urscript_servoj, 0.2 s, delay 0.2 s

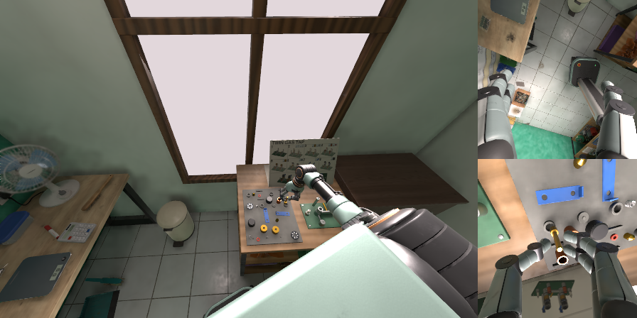R joints 2 37 72 46 -75 -70, 425 -477 71, 8 12 -99, 54 83 15, 18, tips 0 -18 145, 12 17 147, -12 16 146. L joints 25 82 114 -87 115 -63, 389 452 521, 1 -1 -100, 0 -100 1, 126, tips 0 75 145, 12 -74 147, -12 -74 147. Torso joints 899. Base. Head -26 46. Camera 126 -35 862, 63 -30 -72, -43 -90 0
servoj([0.0371, 0.6459, 1.2561, 0.8073, -1.3010, -1.2213]) # right
rq_move(219) # right
set_thumb([0.000, -0.018, 0.145]) # right
set_index([0.012, 0.017, 0.147]) # right
set_middle([-0.012, 0.016, 0.146]) # right
servoj([0.4280, 1.4267, 1.9933, -1.5143, 2.0007, -1.1043]) # left
rq_move(0) # left
set_thumb([0.000, 0.075, 0.145]) # left
set_index([0.012, -0.074, 0.147]) # left
set_middle([-0.012, -0.074, 0.147]) # left
set_torso([0.899])
set_base([0.000, 0.000, 0.0000])
set_head([-0.4490, 0.8008])

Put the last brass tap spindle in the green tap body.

servoj([0.0423, 0.6334, 1.2287, 0.7968, -1.2814, -1.2379]) # right
rq_move(218) # right
set_thumb([0.000, -0.019, 0.145]) # right
set_middle([-0.012, 0.017, 0.147]) # right
set_base([0.000, 0.000, 0.0001])
